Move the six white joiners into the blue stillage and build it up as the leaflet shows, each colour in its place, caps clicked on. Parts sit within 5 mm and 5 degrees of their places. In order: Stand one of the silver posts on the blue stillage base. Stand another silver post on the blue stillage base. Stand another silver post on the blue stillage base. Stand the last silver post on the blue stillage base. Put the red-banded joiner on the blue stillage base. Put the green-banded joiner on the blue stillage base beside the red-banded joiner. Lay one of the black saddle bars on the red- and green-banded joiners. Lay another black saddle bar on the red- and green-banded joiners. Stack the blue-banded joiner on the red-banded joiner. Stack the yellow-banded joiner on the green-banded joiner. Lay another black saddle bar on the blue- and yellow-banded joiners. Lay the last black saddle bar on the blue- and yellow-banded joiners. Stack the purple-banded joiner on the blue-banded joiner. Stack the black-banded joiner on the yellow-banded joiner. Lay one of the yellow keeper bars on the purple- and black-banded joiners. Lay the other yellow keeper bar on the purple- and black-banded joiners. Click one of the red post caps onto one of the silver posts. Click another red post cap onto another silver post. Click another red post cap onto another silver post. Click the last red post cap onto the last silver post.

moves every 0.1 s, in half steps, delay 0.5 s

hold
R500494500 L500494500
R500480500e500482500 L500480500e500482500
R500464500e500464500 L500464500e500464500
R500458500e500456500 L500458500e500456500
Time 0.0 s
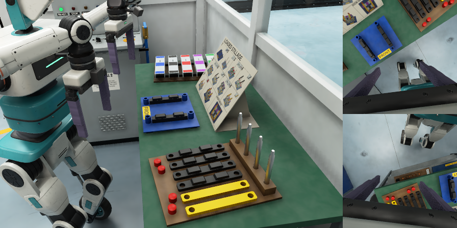C533 R444617421500600500530500595128e389560370 L456608500500600500470500405128e459558573

R500464500e500460500 L500464500e501460501
R500476500e500472500 L500476500e501474501
hold
L500500500
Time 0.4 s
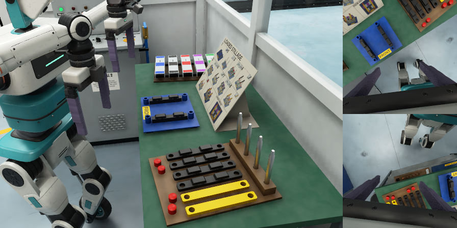C533 R444614421500600500530500595128e389559371 L456604500500600500470500405128e459556573

hold
hold
hold
R500500500 B500500502
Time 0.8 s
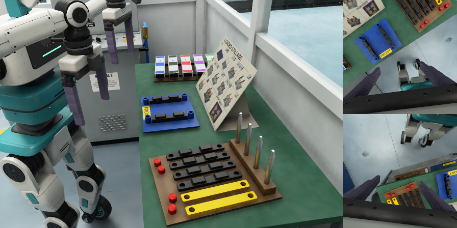C533 R444607421500600500530500595128e389550370 L456598500500600500470500405128e459548573

B500500507
B500500516
B500500525
R501500501 B500500534
L500500503 B500500542
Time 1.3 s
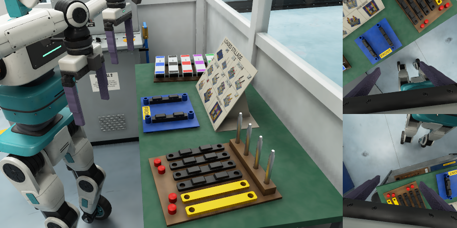C533 R444607421500600500530500595128e389550370 L456598500500600500470500405128e459548573

R501500501 B500500549
B500500556
B500500562
B500500568
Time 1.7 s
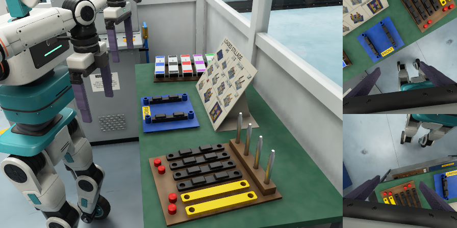C533 R448607426500600500524500597128e395550372 L455598505500600500476500403128e456548577

B500500572
R500500503 B500500576
B500500579
B500500581
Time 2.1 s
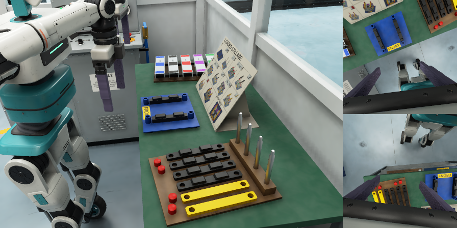C533 R458607440500600500509500600128e413550378 L453598520500600500491500400128e443548590

L499500501 B500500581
B500500581
B500500580
B500500578
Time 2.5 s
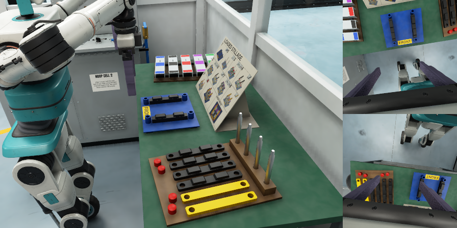C533 R468607463500600500486500599128e437550392 L445598539500600500514500401128e420548605

B500500575
B500500570
B500500565
B500500560
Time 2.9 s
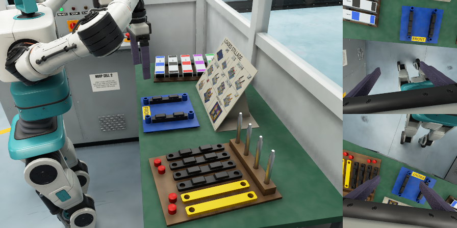C533 R473607490500600500463500593128e461550413 L432598558500600500538500407128e391548616

L501500499 B500500554
R501500499 B500500546
B500500538
R500500497 B500500530
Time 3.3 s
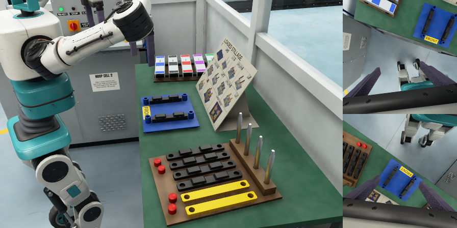C533 R471607515500600500443500582128e477550438 L416598572500600500557500418128e363548620

B500500521
B500500513
R501500499 L501500499 B502500505
B511500500
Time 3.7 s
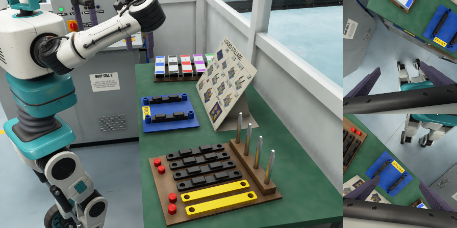C533 R467607531500600500431500572128e485550457 L404598579500600500569500428128e343548618

L503500500 B525500499
B540500500
B551500501
B556500501
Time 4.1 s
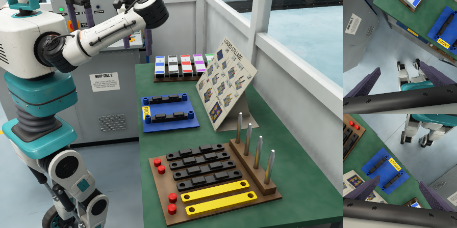C533 R465607537500600500427500568128e487550466 L399598582500600500573500432128e334548616

B554500501
B548500500
B537500500
B522500500
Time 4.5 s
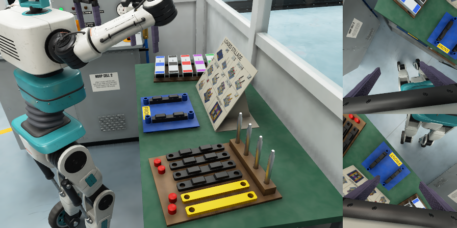C533 R473607546500600500427500568128e494550473 L407598590500600500573500432128e341548623

B507500499
B500500492
B498500481
R501500499 B499500468
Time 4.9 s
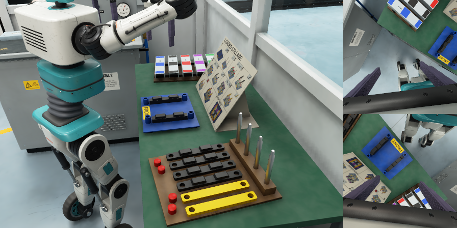C533 R489607563500600500427500568128e510551490 L423598608500600500573500432128e357548640

B500500457
L501500499 B501500447
R501500499 B501500439
R501500499 B501500432
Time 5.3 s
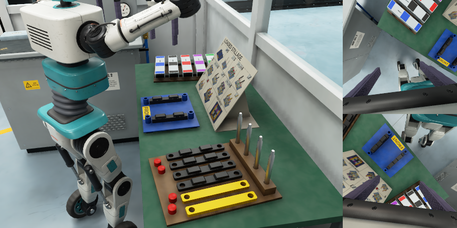C533 R492607563500600500428500569128e514551493 L426598609500600500572500431128e362548645

L501500499 B500500427
B500500424
B500500423
B500500424
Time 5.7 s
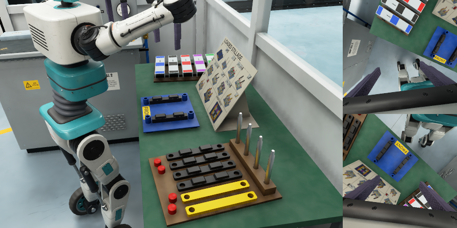C533 R496607549500600500438500579128e509551478 L438598603500600500562500421128e377548647

B500500428
B500500433
B500500439
B500500447
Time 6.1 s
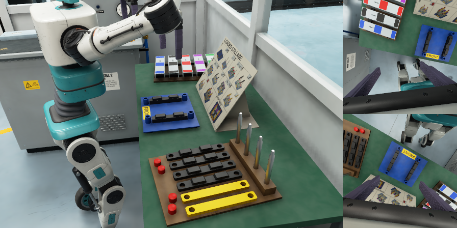C533 R499607524500600500457500590128e496551453 L455598590500600500543500410128e404548647

B500500457
B500500469
L500500503 B500500481
R501500501 B500500492
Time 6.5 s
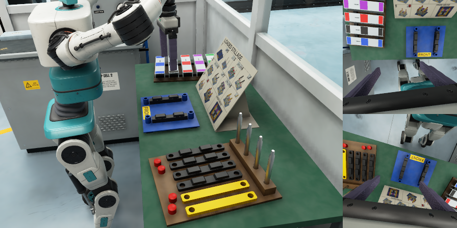C533 R497607500500600500478500597128e477551431 L468598574500600500522500403128e431548640

R501500504 L500500503
R500500503
hold
hold
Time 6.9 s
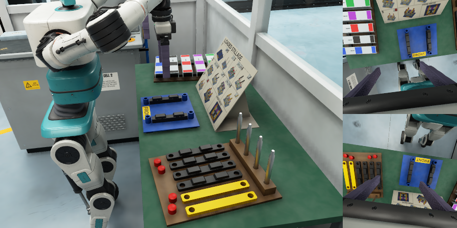C533 R493607488500600500489500599128e464551420 L473598565500600500511500401128e446548634

hold
L501500504
L504500510497504500500
L507502520497510500500
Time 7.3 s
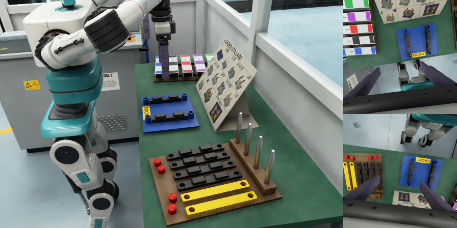C533 R493607487500600500490500600128e463551419 L473598565500600500510500401128e448548633

L511504533496514498500
L515506543493516498500
L514508555492520497500
L513512566492524497500
L510516577493526495500
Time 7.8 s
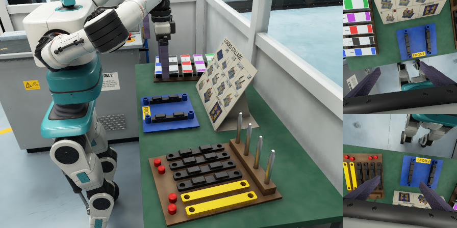C533 R493607487500600500490500600128e463551419 L474598566500600499508499400128e447549634

L506520588495526494500
L500524596496528493500
L491528604499530493500
L482530609499530493500
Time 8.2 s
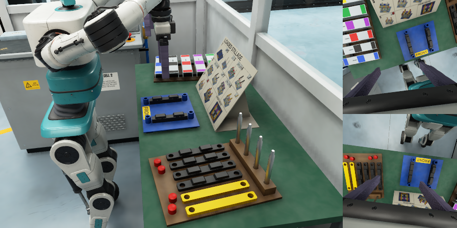C533 R493607487500600500490500600128e463551419 L477599577501600493494493400128e442555642

L474532612502530493500
L464534613506528495500
L451534611507528496500
L443532604509528498500
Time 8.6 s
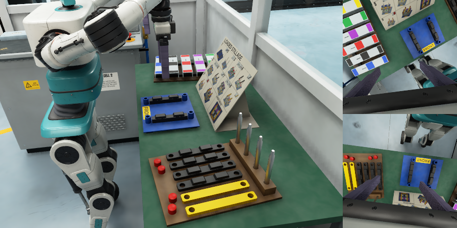C533 R493607487500600500490500600128e463551419 L477604596504599488473490404128e429565654

L438530598510526499500
L434526588510524502500
L433520578511522503500
Re500500500 L435516569511518503500e428504489
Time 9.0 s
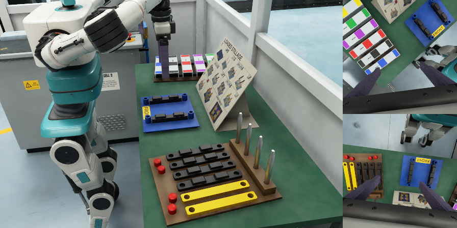C533 R493607487500600500490500600128e463551419 L471611621506599488452493413128e409574662

L440514556510516505500e437498487
L448510544507514505500
L460506533504510504500
L472504522504506504500
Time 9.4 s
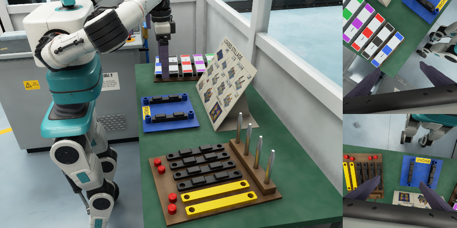C533 R493607487500600500490500600128e463551419 L456618641504600493436497423128e388579663

L485502510
L496500504
hold
hold
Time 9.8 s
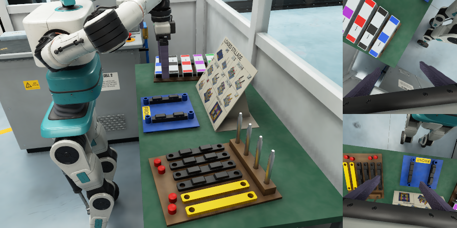C533 R493607487500600500490500600128e463551419 L444620653502600498428500431128e374580660

L500500500500502500500
R501500501500502500500
R507500502501508499500
R515500502504518499500
R525502504507528499500
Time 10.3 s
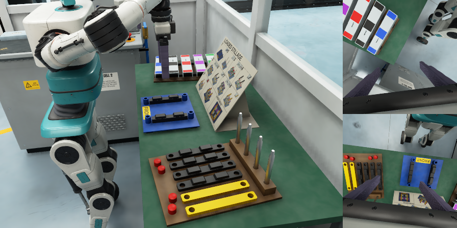C533 R493607487500600500490500600128e463551419 L441621655500600500426500432128e371580659

R535502506510538496500e504514496
R545502505513550496500e505520493
R555502505516560497500e504518496
R564504502517568498500e504518496
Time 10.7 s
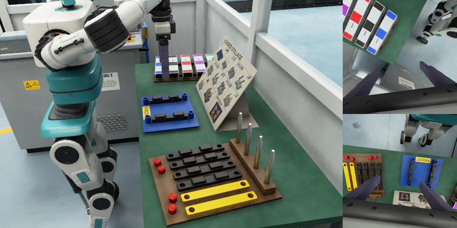C533 R494607488500600500493500600128e463551419 L441621655500600500426500433128e371580659

R571504496517574498500e505522493
R577506490520580498500e505524493
R580508485523586501500e503526492
R582508478524588503500e502522493
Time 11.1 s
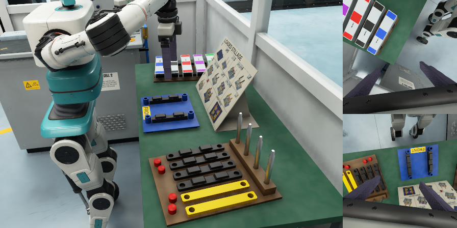C533 R501607489503600507521492597128e464553419 L441621655500600500426500433128e371580659

R584512468524590503500e499522490
R583514461525592504500e499524490
R580516455525590504500e499526490
R576518451524586506500e503526495
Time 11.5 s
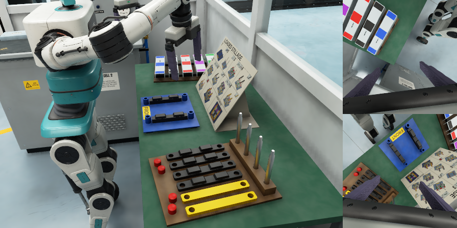C533 R516609488511598517569481570128e465558418 L441621655500600500426500433128e371580659

R571518447524582506500e499524493
R564520446522576504500e499522493
R554518446521568503500e498520491
R545516449518560502500e495518491
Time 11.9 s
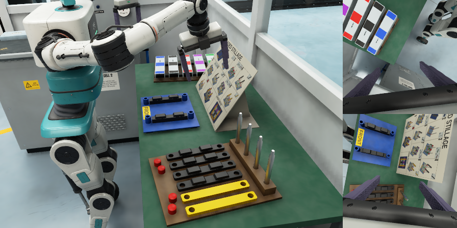C533 R534611482521595524597477506128e465563416 L441621655500600500426500433128e371580659

R538516453515552502500
R530514462514542501500
R522512470511532501500
R514508480507522502500
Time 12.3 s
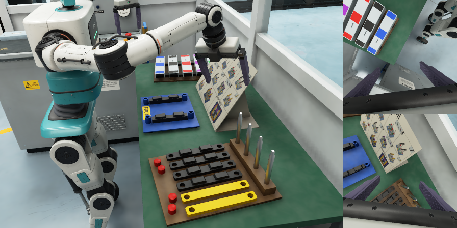C533 R550615470532592524582486444128e466568415 L441621655500600500426500433128e371580659

R508504488503512500500
hold
hold
R501504501500504500460
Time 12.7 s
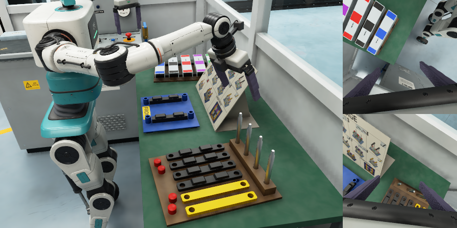C533 R559619460539590521554497416128e465571414 L441621655500600500426500433128e371580659

R501510501500510500460
R503516503500518500460
R504522502500522500460
R505526503499526499460
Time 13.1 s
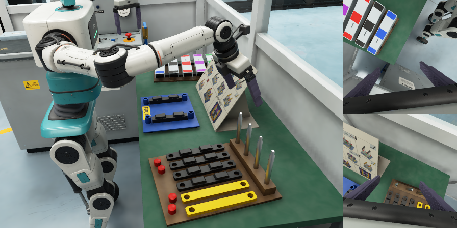C533 R561620457541589520544500410128e465572414 L441621655500600500426500433128e371580659

R507528502499530499460
R505528503500532500472
R504528502500530500500
R504524502500526500500
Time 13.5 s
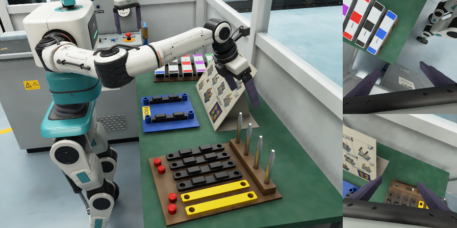C533 R561622457542589517537500407105e465572414 L441621655500600500426500433128e371580659

R504522502500522500500
R503516500500518500500
R501510499500512500500
R500504500500506500500
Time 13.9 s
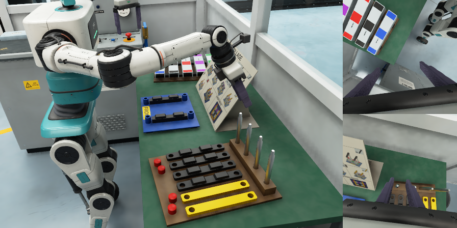C533 R562628458545589507516500401038e467573416 L441621655500600500426500433128e371580659

R500502500
hold
hold
R500518500
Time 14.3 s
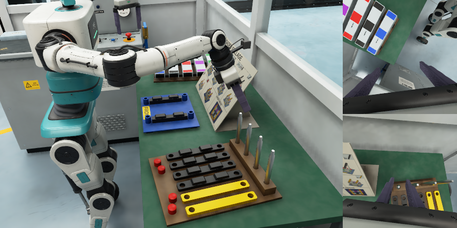C533 R563632458546589499498500400038e469574418 L441621655500600500426500433128e371580659

R499540499
R499560499
R500570500
R500568500
